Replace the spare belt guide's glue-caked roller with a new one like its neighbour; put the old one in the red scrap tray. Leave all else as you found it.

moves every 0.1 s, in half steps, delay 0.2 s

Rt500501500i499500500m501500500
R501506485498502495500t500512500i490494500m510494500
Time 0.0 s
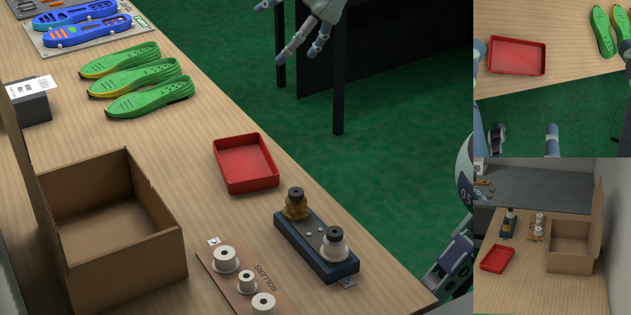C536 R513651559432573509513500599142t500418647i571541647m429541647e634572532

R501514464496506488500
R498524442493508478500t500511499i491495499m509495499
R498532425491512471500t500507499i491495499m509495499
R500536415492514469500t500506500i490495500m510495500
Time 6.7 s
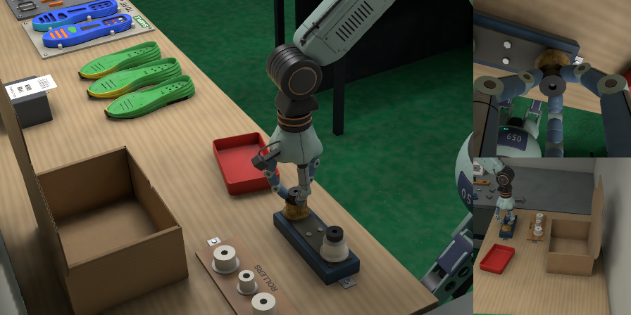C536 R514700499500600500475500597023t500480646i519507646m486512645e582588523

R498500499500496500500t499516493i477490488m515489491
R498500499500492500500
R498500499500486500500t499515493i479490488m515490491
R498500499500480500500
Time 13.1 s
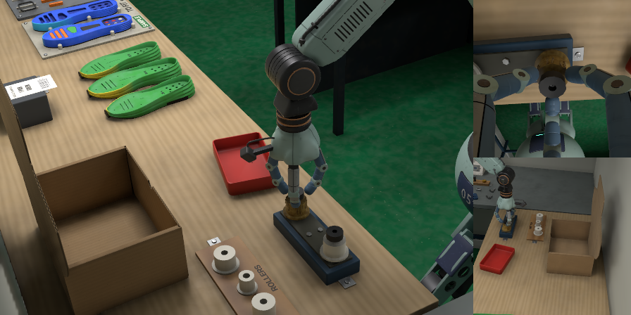C536 R514700499500600500529500596034t500475647i522513647m478513646e581589523

hold
hold
Rt500505500i496497500m504497500
hold
R500500500500498500500t500505500
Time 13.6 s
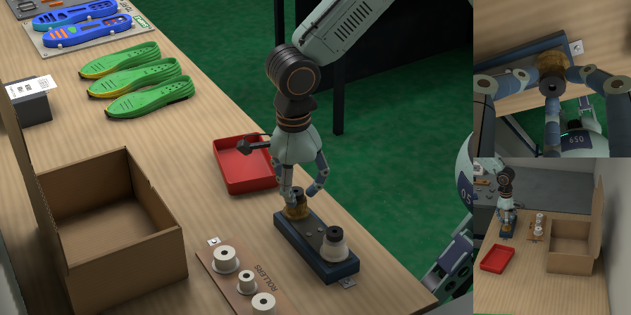C536 R514700498500600500537500593034t500475647i521513647m478513646e581589523

R500500500500496500500t500501500i499500500m504498500
R500500500500492500500t500502499i498499499m501499499
R500500500500486500500t500506498i493496497m506497497
R500500500500470500500t500509496i489493495m510495495
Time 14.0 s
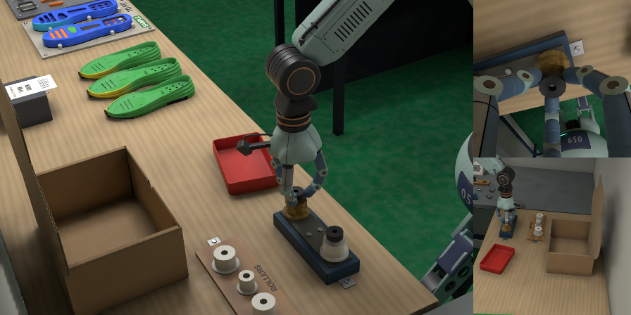C536 R514700498500600500534500594027t500478647i519511647m482510647e581588523

R500500500500450500500
R502498501500422500500
R502498501498402499500
R500500500498394499500i490493495m510495496
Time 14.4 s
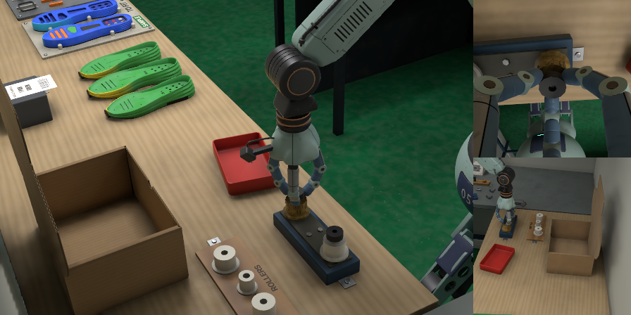C536 R514700498500600500496500600025t500480646i518511646m482510646e581588523

R500498500500392500500t500509496i489492494m511494495
R500498500500392500500t500510496i488491494m513493494
R500500500498390499500i487491493
R500498500498392499500
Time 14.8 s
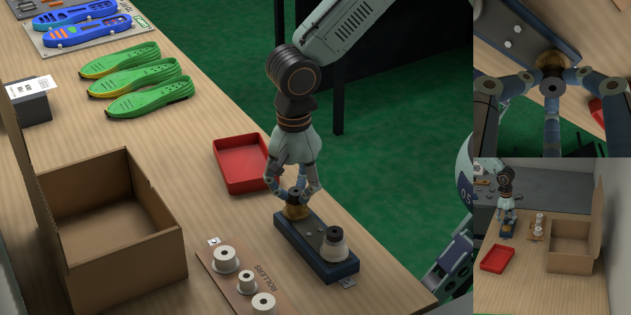C536 R514700498500600500432500573024t500480646i518511646m483510646e582588523

R500498500498390499500
R500498500498392499500
R500498500500392500500
R501498498500392500500
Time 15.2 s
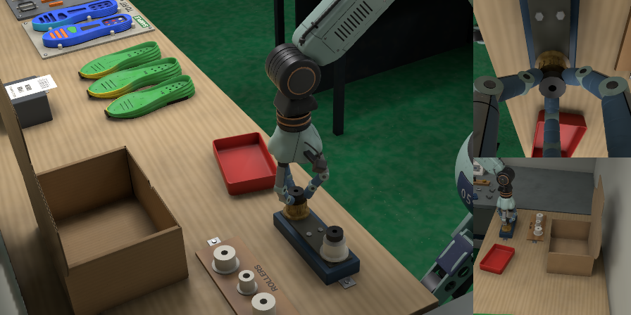C536 R514700499500600500401500489024t500480646i518511646m483510646e582588523

R501498498500390500500
R500500500498392499500
R502498501498394499500
R502498501500392500500
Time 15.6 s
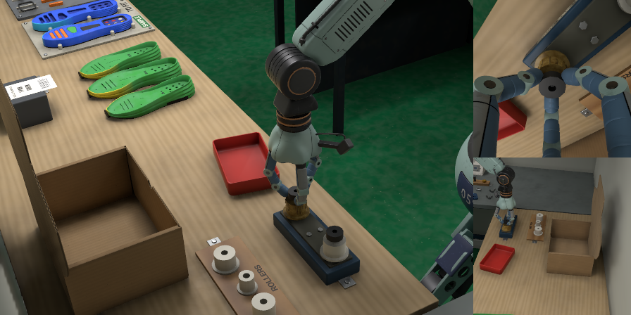C536 R514700499500600500433500426024t500480646i517510646m482509646e582588523

R501500498500392500500
R503498499500390500500
R502498501500390500500t500511495i488491493m514494493
R500500500500392500500
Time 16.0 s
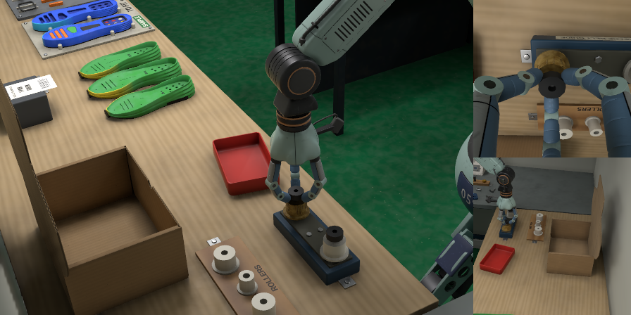C536 R514700498500600500519500402024t500480646i517510646m482509646e582588523

R500498500501392498500
R502498501499392497500
R502498501498392499500
R502498501500392500500
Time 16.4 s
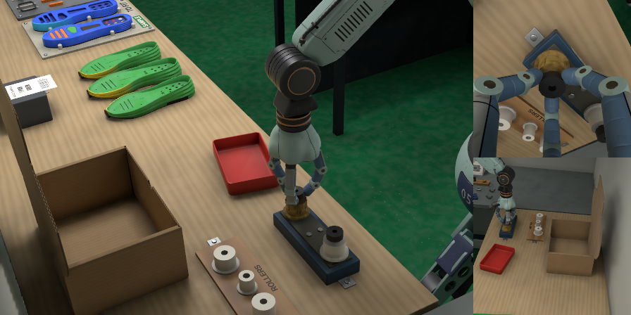C536 R514700498500600500585500447024t500480646i518510646m483509646e581589523

R502498501500398500500
R502498501498436499500
hold
hold
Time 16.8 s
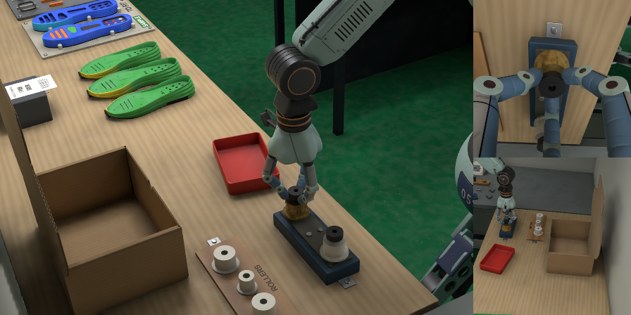C536 R514700498500600500599500512024t500480646i518510646m483509646e582588523

hold
Rt500506498i494496497m507497497
R500500500500504500500t500501500i499500500m500500501
R500500500502520501500t500498500i502501500m498501500
R500500500502542501500t500496500i503502500m497502500
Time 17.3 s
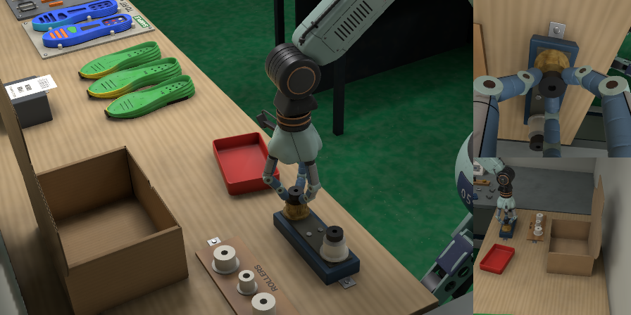C536 R514700498500600500599500512025t500479647i518510646m483510646e582588523

R500500500500568500500m497501499
R500500500500590500500
R500500500500600500500i501501500m498501500
R500500500502602501500
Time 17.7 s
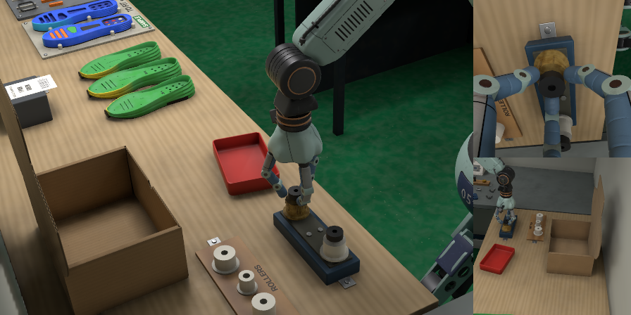C536 R514700498500600500596500473032t500476647i521511646m480511646e582588523

R500500500502602501500
R500500500500600500500
R500500500500602500500
R500500500500602500500t500499500
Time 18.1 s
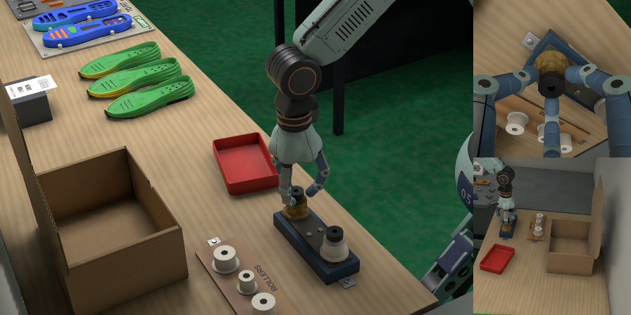C536 R514700498500600500541500409033t500475647i522512646m479512646e582588523

R500500500500602500500
R500500500500602500500
R500500500502602501500
R500500500502600501500
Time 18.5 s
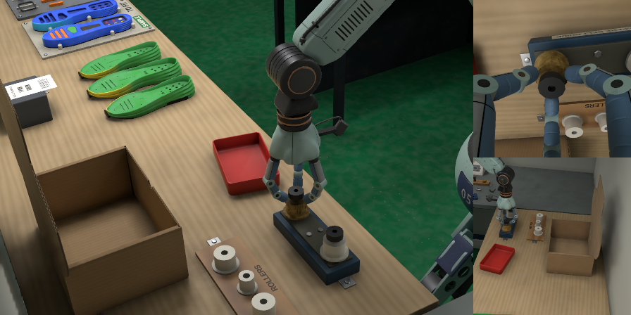C536 R514700498500600500465500406034t500474647i522512646m479512646e582588523

R500500500500602500500
R500500500500602500500
R499500502500602500500
R500500500500602500500
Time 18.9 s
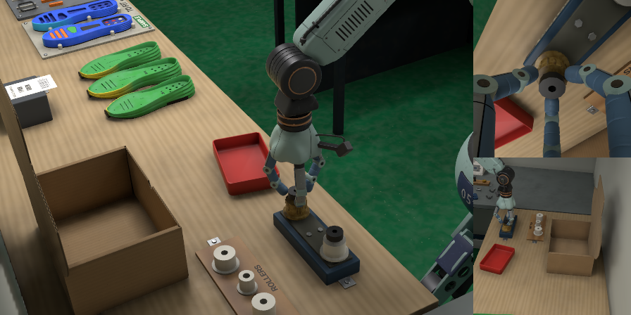C536 R514700498500600500410500457034t500474647i522512646m479512646e582588523

R500500500500602500500
R500500500500600500500
R500500500502602501500
R500500500502602501500
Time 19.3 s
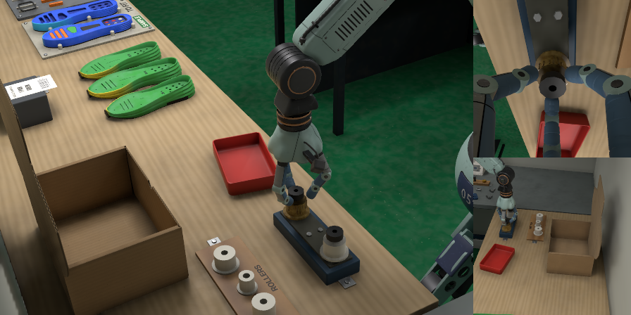C536 R514700499500600500403500523034t500474647i522512646m479512646e582588523

R500500500500602500500
R500500500500604500500
R500500500500602500500
R500500500502602501500
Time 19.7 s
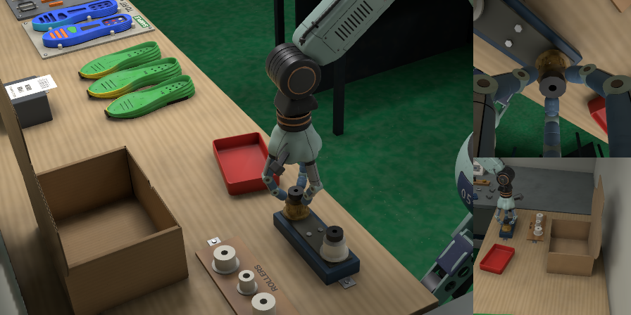C536 R514700499500600500456500590034t500474647i522512646m479512646e582588523

R500500500502600501500
R500500500500594500500
R502500501500560500500
hold
